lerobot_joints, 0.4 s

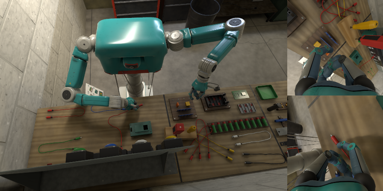R joints 56 33 -59 110 -96 69 -33, 340 10 896, -21 56 -80, 27 -76 -60, 0, tips 0 22 80, 15 0 123, 0 -7 98, -15 0 123. L joints 88 108 -77 137 -88 63 60, 385 361 1064, 44 -9 -89, 89 16 42, 0, tips 0 -22 80, 15 0 123, 0 7 98, -15 0 123. Torso joints 443. Base. Camera 715 26 1860, -42 4 -91, 7 100 1
{"right_j1.pos": 55.9, "right_j2.pos": 32.8, "right_j3.pos": -58.8, "right_j4.pos": 109.6, "right_j5.pos": -95.8, "right_j6.pos": 69.1, "right_j7.pos": -32.6, "right_grip.pos": 0, "right_thumb_x.pos": 0.0, "right_thumb_y.pos": 22.2, "right_thumb_z.pos": 79.9, "right_index_x.pos": 15.4, "right_index_y.pos": 0.0, "right_index_z.pos": 123.1, "right_middle_x.pos": 0.0, "right_middle_y.pos": -7.4, "right_middle_z.pos": 97.9, "right_ring_x.pos": -14.8, "right_ring_y.pos": 0.0, "right_ring_z.pos": 123.1, "left_j1.pos": 88.3, "left_j2.pos": 107.6, "left_j3.pos": -77.1, "left_j4.pos": 136.7, "left_j5.pos": -88.1, "left_j6.pos": 62.7, "left_j7.pos": 60.1, "left_grip.pos": 0, "left_thumb_x.pos": 0.0, "left_thumb_y.pos": -22.0, "left_thumb_z.pos": 79.8, "left_index_x.pos": 15.4, "left_index_y.pos": 0.0, "left_index_z.pos": 122.8, "left_middle_x.pos": 0.0, "left_middle_y.pos": 7.5, "left_middle_z.pos": 97.9, "left_ring_x.pos": -15.4, "left_ring_y.pos": 0.0, "left_ring_z.pos": 122.8, "t1.pos": 442.7, "forward.pos": 0.0, "left.pos": 0.0, "turn_left.pos": 0.0}

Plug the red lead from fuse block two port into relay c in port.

{"right_j1.pos": 56.0, "right_j2.pos": 32.0, "right_j3.pos": -59.2, "right_j4.pos": 108.6, "right_j5.pos": -95.9, "right_j6.pos": 69.0, "right_j7.pos": -33.4, "right_grip.pos": 0, "right_thumb_x.pos": 0.0, "right_thumb_y.pos": 23.6, "right_thumb_z.pos": 85.4, "right_index_x.pos": 15.3, "right_index_y.pos": 0.0, "right_index_z.pos": 123.1, "right_middle_x.pos": 0.0, "right_middle_y.pos": -17.3, "right_middle_z.pos": 87.2, "right_ring_x.pos": -15.5, "right_ring_y.pos": 0.0, "right_ring_z.pos": 122.5, "left_j1.pos": 88.3, "left_j2.pos": 107.6, "left_j3.pos": -77.1, "left_j4.pos": 136.7, "left_j5.pos": -88.1, "left_j6.pos": 62.7, "left_j7.pos": 60.1, "left_grip.pos": 0, "left_thumb_x.pos": 0.0, "left_thumb_y.pos": -23.4, "left_thumb_z.pos": 85.1, "left_index_x.pos": 15.3, "left_index_y.pos": 0.0, "left_index_z.pos": 122.9, "left_middle_x.pos": 0.0, "left_middle_y.pos": 16.4, "left_middle_z.pos": 87.2, "left_ring_x.pos": -15.3, "left_ring_y.pos": 0.0, "left_ring_z.pos": 122.9, "t1.pos": 442.7, "forward.pos": -0.2, "left.pos": 0.0, "turn_left.pos": 0.0}
